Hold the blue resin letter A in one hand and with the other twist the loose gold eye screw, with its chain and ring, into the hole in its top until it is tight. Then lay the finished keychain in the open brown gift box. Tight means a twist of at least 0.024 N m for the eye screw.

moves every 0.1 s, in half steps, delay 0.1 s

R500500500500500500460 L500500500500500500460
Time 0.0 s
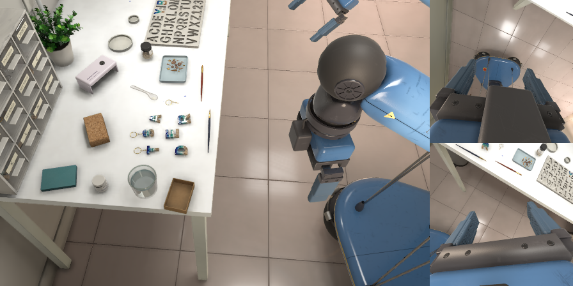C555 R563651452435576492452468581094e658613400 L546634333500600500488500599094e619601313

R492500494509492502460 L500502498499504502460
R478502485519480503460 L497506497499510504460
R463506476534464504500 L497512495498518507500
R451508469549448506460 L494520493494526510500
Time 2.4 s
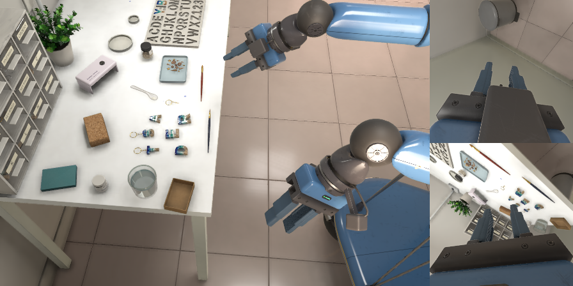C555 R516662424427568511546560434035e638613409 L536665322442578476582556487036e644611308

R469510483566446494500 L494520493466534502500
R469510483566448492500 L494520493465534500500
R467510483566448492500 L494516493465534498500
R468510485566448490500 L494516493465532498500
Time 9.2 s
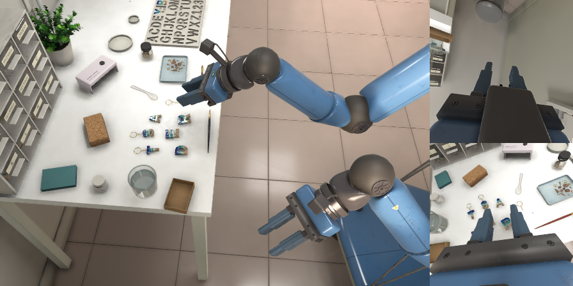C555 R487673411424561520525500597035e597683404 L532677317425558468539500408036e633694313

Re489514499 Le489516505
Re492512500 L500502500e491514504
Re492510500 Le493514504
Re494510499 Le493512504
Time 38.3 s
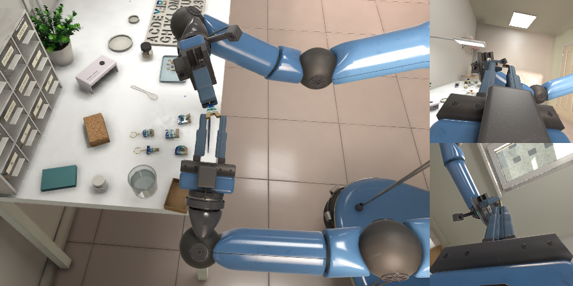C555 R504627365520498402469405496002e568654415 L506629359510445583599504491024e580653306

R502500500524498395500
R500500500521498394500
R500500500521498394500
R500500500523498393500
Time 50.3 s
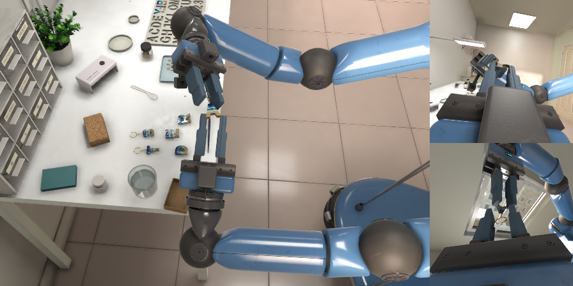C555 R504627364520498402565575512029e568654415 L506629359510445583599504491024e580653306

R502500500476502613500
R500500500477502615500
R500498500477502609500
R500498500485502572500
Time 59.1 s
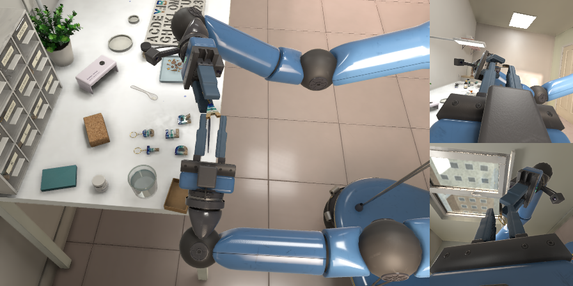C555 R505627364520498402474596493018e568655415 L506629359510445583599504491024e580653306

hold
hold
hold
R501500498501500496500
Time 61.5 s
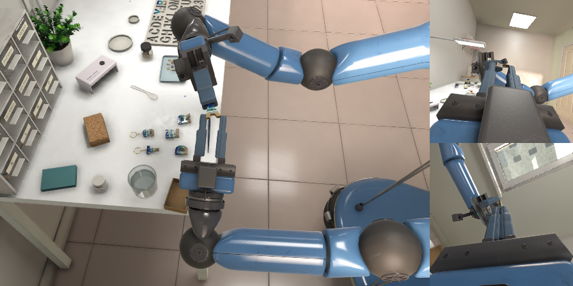C555 R504627364520498402469405496002e568655415 L506629359510445583599504491024e580653305

R502500500523498393500
R502500500523498393500
R500498498521498394500
R500500498521498394500
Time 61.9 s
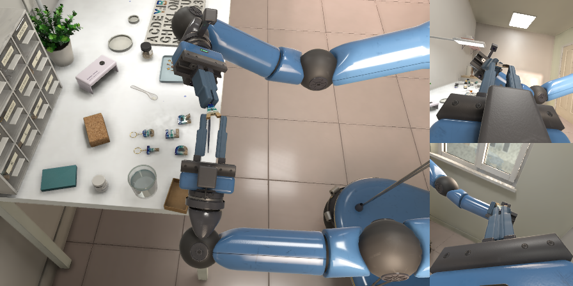C555 R505627364520498402411458483002e568655415 L506629359510445583599504491024e580653306

R501500498521498394500
R502500500521498394500
R502500500521498394500
R500500500522498398500
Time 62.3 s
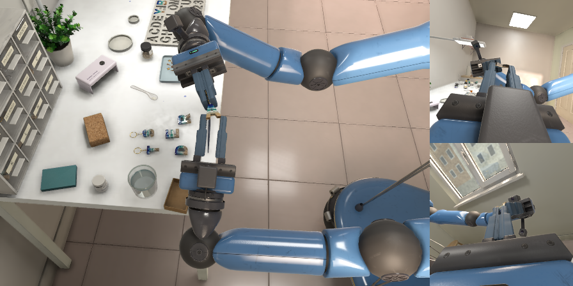C555 R505627364520498402410538481002e568655415 L506629359510445583599504491024e580653305

R500500500515498435500
hold
R501498498501500496500
hold
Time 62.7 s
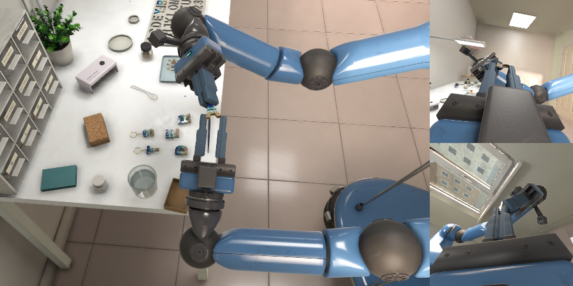C555 R504627364520498402432572485002e568655415 L506629359510445583599504491024e580653306

hold
R502500500500500500527
hold
hold
hold
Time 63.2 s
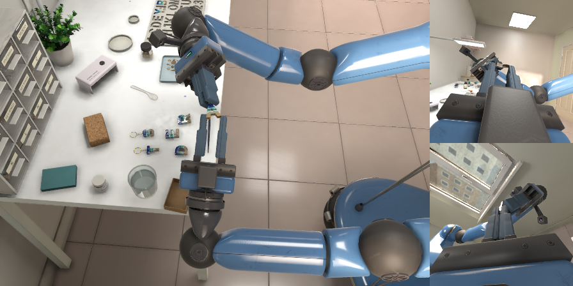C555 R505627364520498402432572485018e568655415 L506629359510445583599504491024e580652306

hold
hold
R500498500498500507500
R500498500491500546500
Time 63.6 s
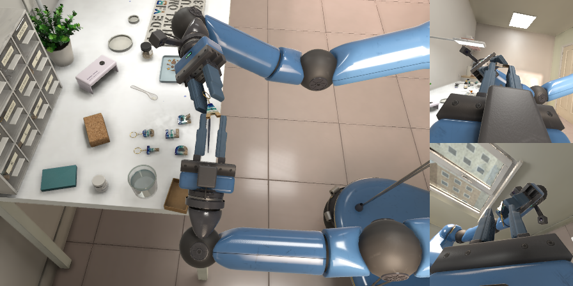C555 R505627364520498402432571485029e568655415 L506629359510445583599504491024e580652306

R500500500483502589500
R500500500477502609500
R500500500476502613500
R500498500477502615500
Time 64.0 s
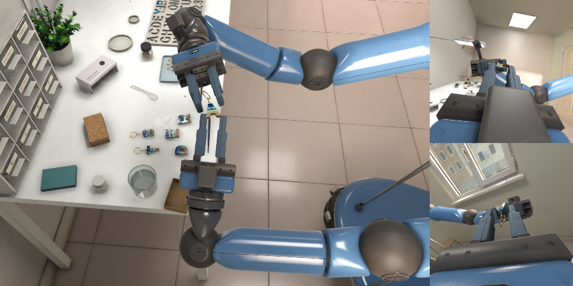C555 R505627364520498402403513480029e568655415 L506629359510445583599504491024e580653306

R502498500477502615500
R502498500477502615500
R500500500475502615500
R500500500475502615500
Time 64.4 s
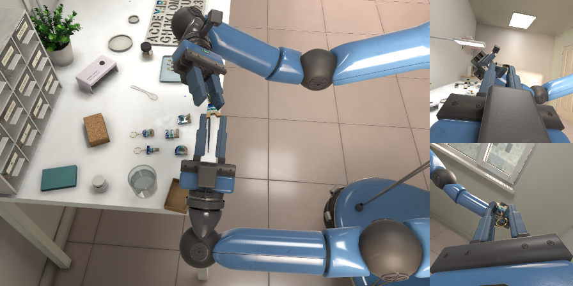C555 R505627363520498402429431487029e568655415 L506629359510445583599504491024e580653306

R500500500477502615500
R502498500477502615500
R502498500477502615500
R500500500477502615500
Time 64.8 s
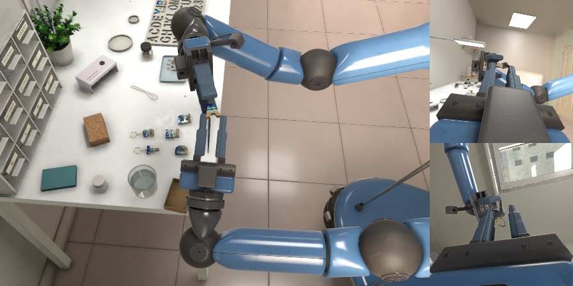C555 R505627363520498402519402506029e568655415 L506629359510445583599504491024e580653306

R500500500477502615500
R500498500476502613500
R502498500477502615500
R502500500477502615500
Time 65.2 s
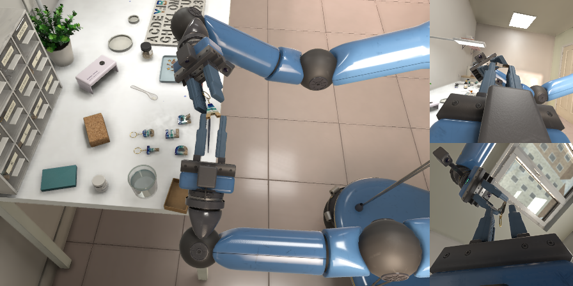C555 R505627363520498402581444518029e568655415 L506629359510445583599504491024e580653306

R500500500477502615500
R500500500477502615500
R500498500475502615500
R502498500474502613500
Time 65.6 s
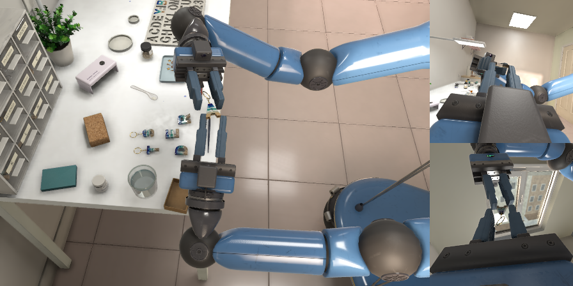C555 R505627363520498402590540518029e568655415 L506629359510445583599504491024e580653306

R502498500476502613500
R500500500477502615500
R500500500477502615500
R500500500477504615500
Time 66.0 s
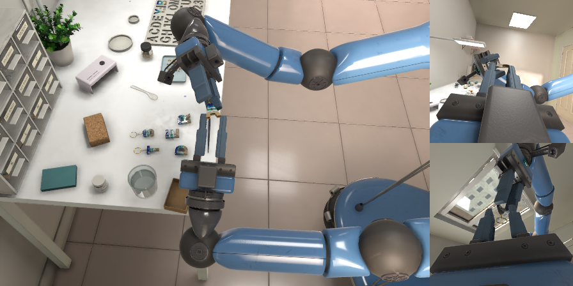C555 R505627363521498402537593506029e568655415 L506629359510445583599504491024e580653306

R500498500477502609500
R502498500485502572500
hold
R500500500499500504500
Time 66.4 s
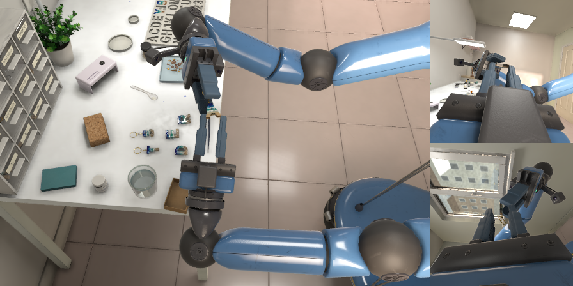C555 R505627363520498402474596493029e568655415 L506629359510445583599504491024e580653306

hold
hold
R502500500500500500470
hold
hold
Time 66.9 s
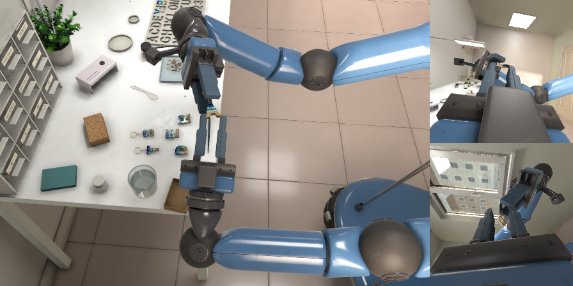C555 R505627363520498402474596493029e568655415 L506629359510445583599504491024e580653306

hold
hold
hold
hold
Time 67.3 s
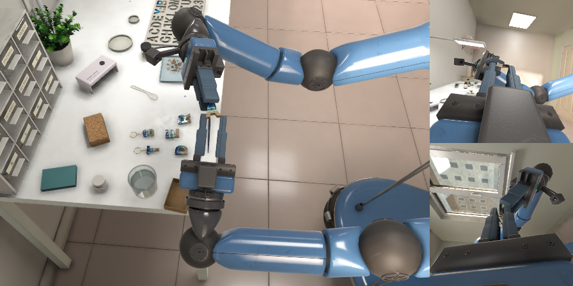C555 R505627363520498402474596493006e568655415 L506629359510445583599504491024e580653306

R500500500
R500500500501500494500
R500500500508498459500
R500500500517498420500
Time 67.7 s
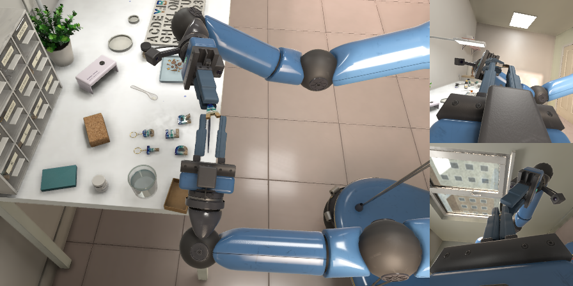C555 R505627363520498402476597493005e568655415 L506629359510445583600504491024e580653306

R500500500522498398500
R500500500523498393500
R500500500523498393500
R502500500523498393500
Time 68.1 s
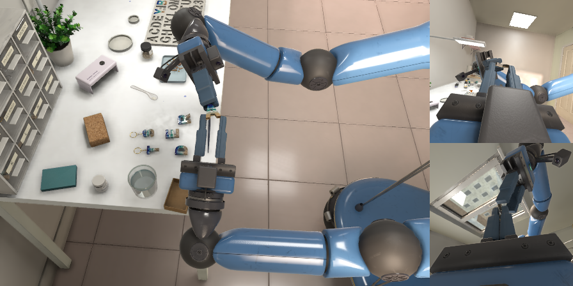C555 R505627363520498402544590507005e568655415 L506629359510445583599504491024e580653306

R502502500523498393500
R502502500523498393500
R500500500523498393500
R500500500523498393500
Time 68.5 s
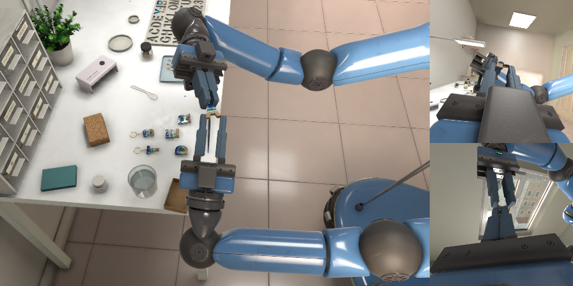C555 R505627363520498402594528519005e568655415 L506629359510445583599504491024e580653305

R500500500521498394500
R500500500521498394500
R501500498521498394500
R501500498523498393500
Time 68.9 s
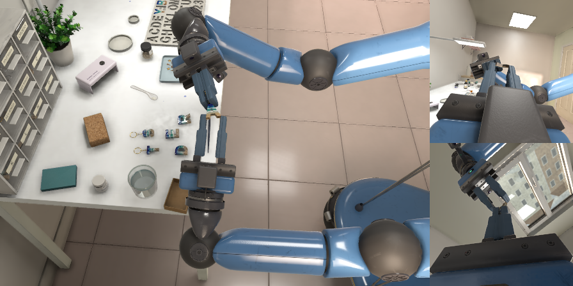C555 R505627364520498402584448518003e568655415 L506629359510445583599504491024e580653305

R501500498523496393500
R501500498521498394500
R501500498521498394500
R502500500521498394500
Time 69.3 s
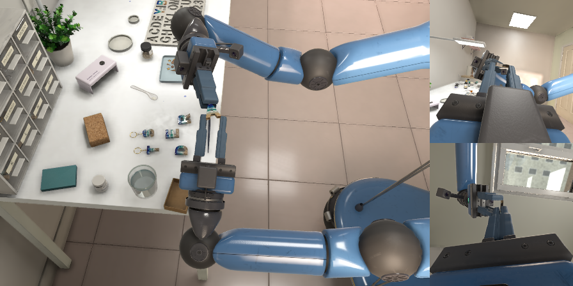C555 R505627363520498402519402506003e568655415 L506629359510445583599504491024e580653305

R502500500523498393500
R500500498523498393500
R500500498521498394500
R501500498521498394500
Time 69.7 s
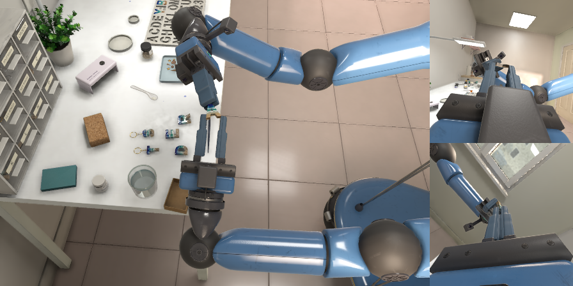C555 R505627364520498402442419490003e568655415 L506629359510445583599504491024e580653305

R501500498523498393500
R502500500523498393500
R502500500521498394500
R501500498521498394500
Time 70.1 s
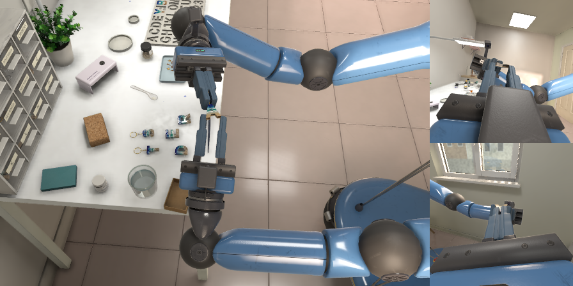C555 R505627363520498402403488480003e568655415 L506629359510445583599504491024e580653305

R501500498521498394500
R501500498520498398500
R502500500515498435500
R502500500506498476500
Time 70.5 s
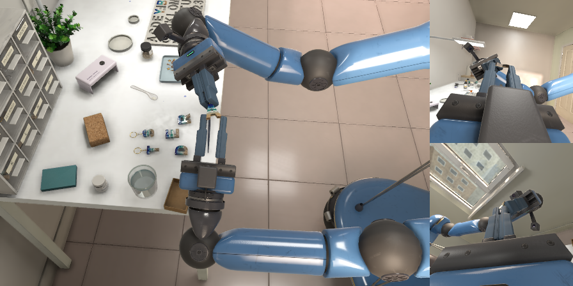C555 R505627363520498402425564483003e568655415 L507629359510445583599504490024e580652305

hold
hold
R501500498500500500527
hold
hold
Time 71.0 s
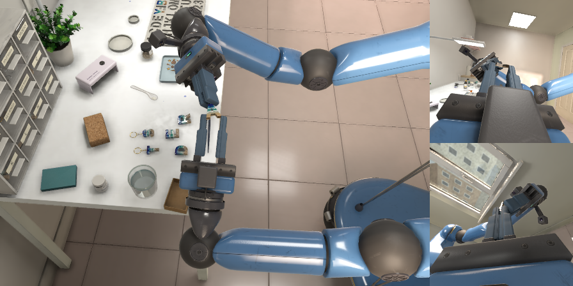C555 R505627363520498402433572485003e568655415 L507629359510445583599504490024e580652305

hold
hold
R500498500
hold
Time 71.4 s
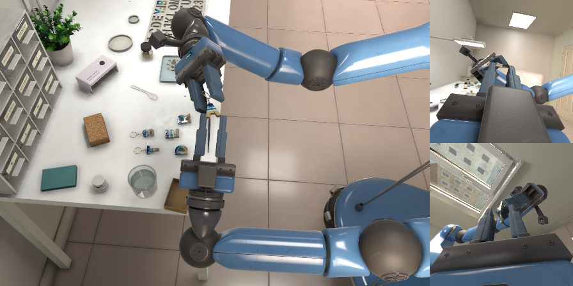C555 R505627363520498402432572484030e568655414 L506629359510445583599504491024e580652306

hold
R500500500496500524500
R500500500486502569500
R502498500480502602500
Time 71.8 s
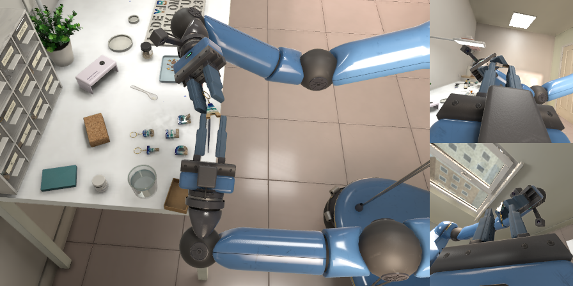C555 R505628363520498402423561483030e568655415 L506629359510445583599504491024e580653306

R502498500476502613500
R500498500476502613500
R500500500476502613500
R500500500477502615500
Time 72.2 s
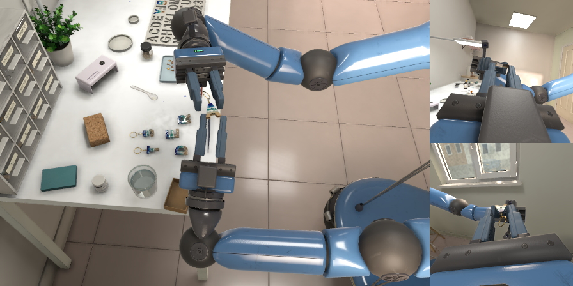C555 R505627363520498402404480481030e568655415 L506629359510445583599504491024e580653306

R500500500475502615500
R502498500475502615500
R502498500477502615500
R500500500477502615500
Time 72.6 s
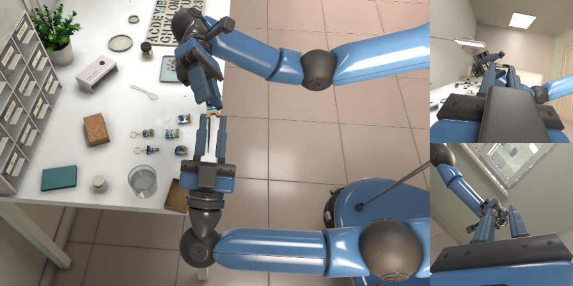C555 R505627363520498402455411493030e568655414 L506629359510445583599504491024e580653306

R500500500477502615500
R502498500477502615500
R502498500477502615500
R500500500477502615500
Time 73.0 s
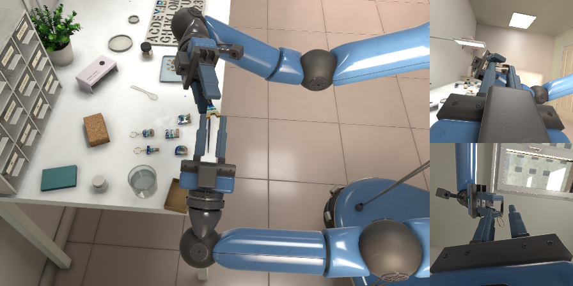C555 R505627363520498402539409510030e568655414 L506629359510445583599504491024e580653306

R500500500477502615500
R500498500477502615500
R500498500477502615500
R502500500476502613500
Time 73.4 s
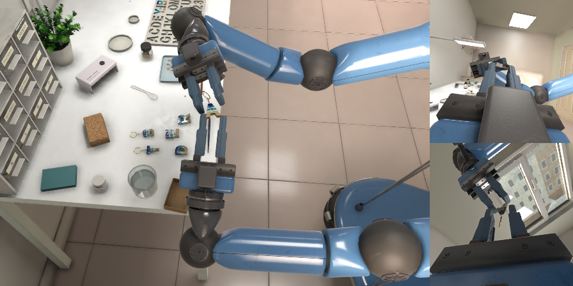C555 R505627363520498402595474520030e568655414 L506629359510445583599504491024e580653306

R502500500474502613500
R500500500475502615500
R500498500477502615500
R502498500477502615500
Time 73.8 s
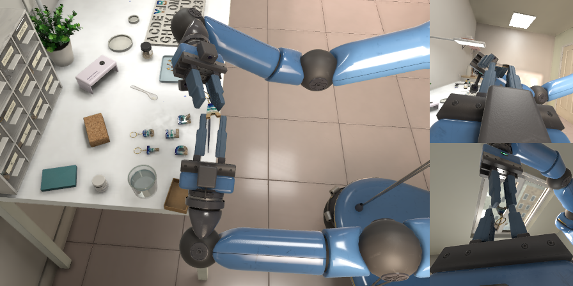C555 R505627363520498402580559515030e568655414 L506629359510445583599504491024e580653306

R502500500477502615500
R500500500476504613500
R500498500476502613500
R500498500480502594500
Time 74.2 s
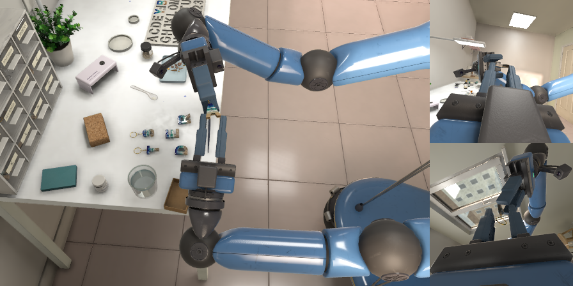C555 R505627363520498402506600499030e568655414 L506629359510445583599504491024e580653306

R500500500489502548500
R500500500497500513500
hold
hold
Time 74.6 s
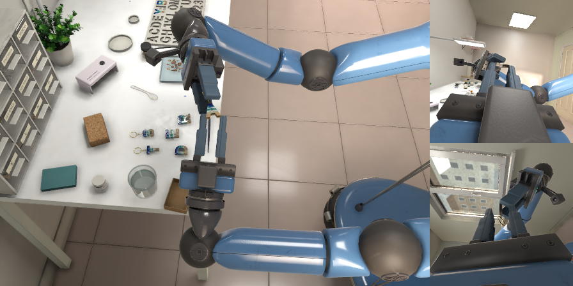C555 R505627363520498402474596493030e568655414 L506629359510445583599504491024e580653306

R502500500
hold
R499500504
R498498509
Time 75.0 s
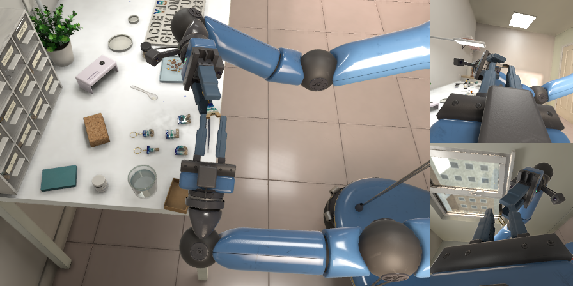C555 R505628363520498402474596493030e568655415 L506629359510445583599504491024e580653306

R500498508
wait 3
R500498500500500500470
hold
hold
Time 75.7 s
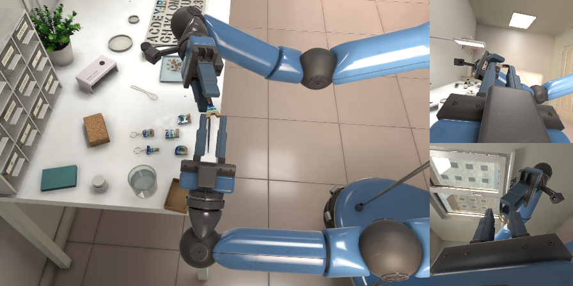C555 R504627364520498402474596493030e568654415 L506629359510445583599504491024e580653306

hold
hold
hold
hold
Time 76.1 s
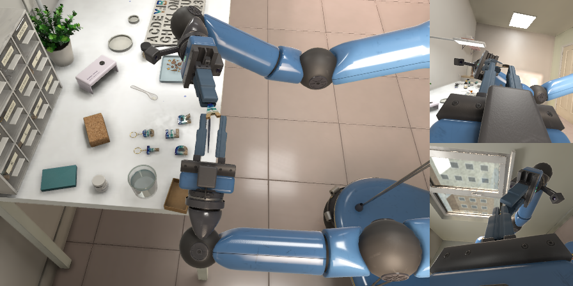C555 R504627364520498402474596493003e568654415 L506629359510445583599504491024e580653306

hold
R500500500505500480500
R500500500514500439500
R500500500518498407500
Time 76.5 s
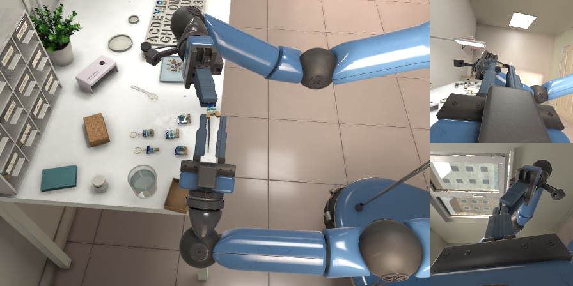C555 R504627364520498402487599496002e568654415 L506629359510445583599504491024e580653306

R500500500520498398500
R502500500522498396500
R502500500524498395500
R500500500522498396500
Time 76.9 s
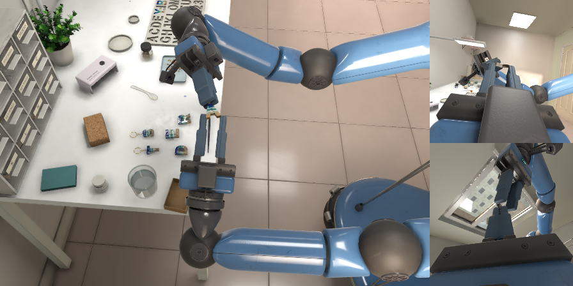C555 R504627364520498402560579510002e568655415 L506629359510445583599504491024e580653306

R500500500522498396500
R500500500521498394500
R502500500522498396500
R502500500522498396500
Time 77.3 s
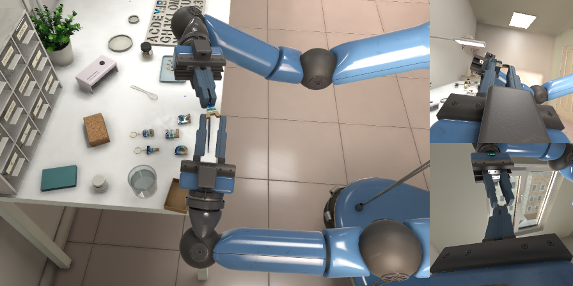C555 R504627364520498402598500520002e568655415 L506629359510445583599504491024e580653306

R500500500522496396500
R500500500522496396500
R500500500524498395500
R502500500523498393500
